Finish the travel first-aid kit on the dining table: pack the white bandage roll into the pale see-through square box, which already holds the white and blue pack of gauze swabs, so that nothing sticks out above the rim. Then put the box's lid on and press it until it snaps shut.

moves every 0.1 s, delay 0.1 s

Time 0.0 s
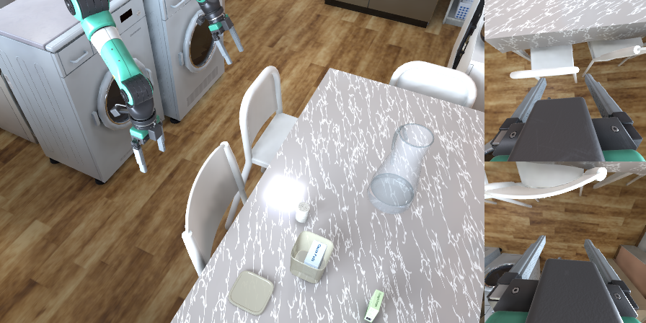C549 R437719444500600500454500411080e409615478 L496718571542588478454500411080e420638610

hold
B500499502
B499496507
B497493515
B495489524
B494485532
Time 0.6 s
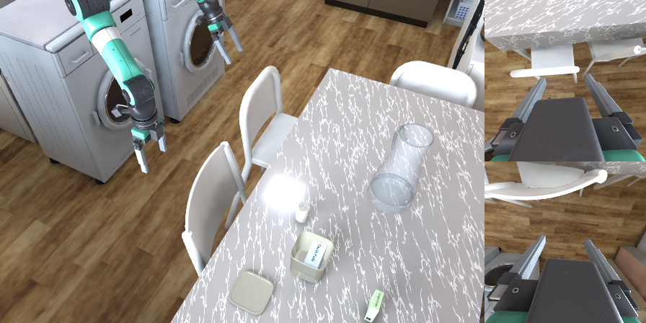C549 R438719444500600500456500410080e411615477 L494718572543588479456500410080e417638609

B493481539
B492478546
B491475553
B491471559
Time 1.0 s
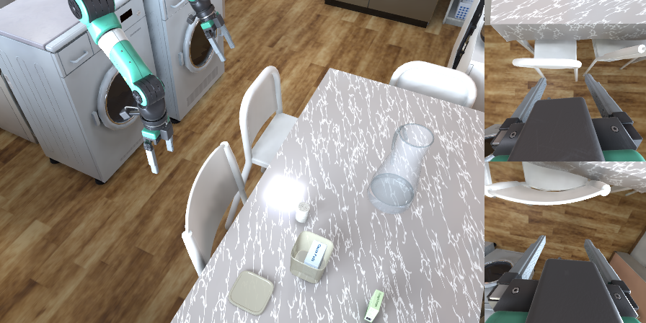C549 R445719444500600500465500406080e414615474 L487718577545588483465500406080e408638606

B490468564
B489466570
B488464575
B487462579
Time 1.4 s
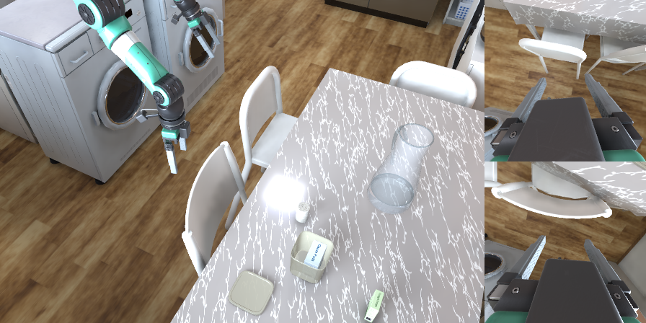C549 R457719445500600500483500401080e421615469 L474718583547588492483500401080e391638597

B487460581
B487459584
B487458586
B487457588
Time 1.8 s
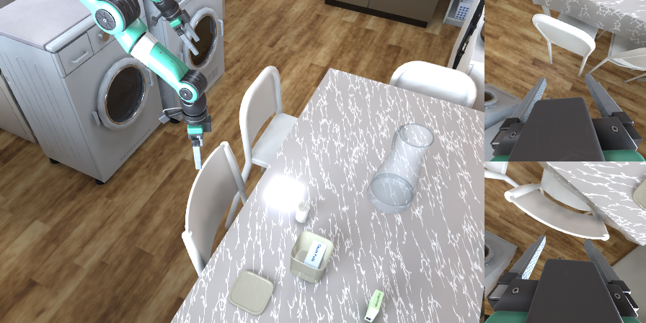C549 R471719449500600500506500400080e431615464 L456718587548588503506500400080e372638582

B487457588
B487457588
B487458587
B487459585
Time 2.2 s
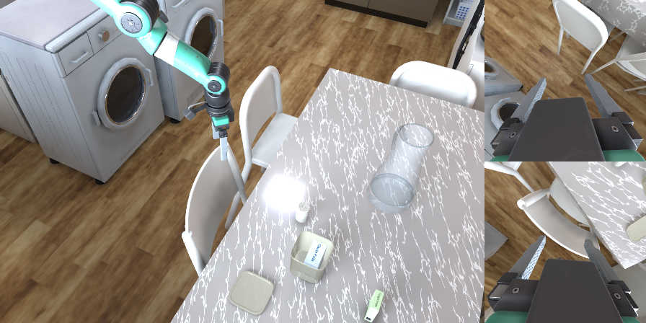C549 R486719458500600500531500405080e443615462 L437718588546588515531500405080e356638561

B487460582
B487462579
B488464575
B489466570
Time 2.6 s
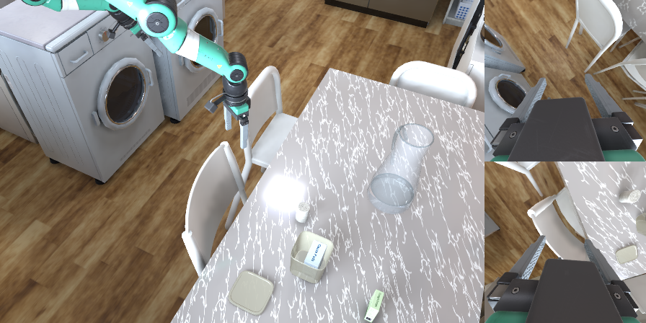C549 R497719468500600500553500415080e454615462 L418718583541588525553500415080e346638538

B490468565
B490471560
B491474554
B492478547
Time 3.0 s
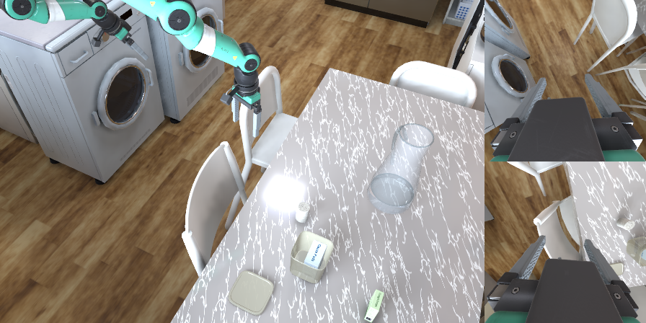C549 R504719479500600500568500427080e463615465 L405718577535588533568500427080e343638519

B493481540
B494485532
B496488524
B497492516
